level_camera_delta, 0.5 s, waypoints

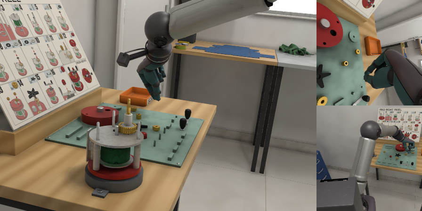R 16 272 973, 35 92 21, -50 -1 87, 0, tips 15 40 124, 17 51 125, 6 43 72, -10 40 64, -21 39 57. Base. Camera 339, 3 29 96, 100 -8 0

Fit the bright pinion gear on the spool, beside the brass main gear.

R460521485500484499513t500487500i498517500m500500503r500500501l501500501 B500500500
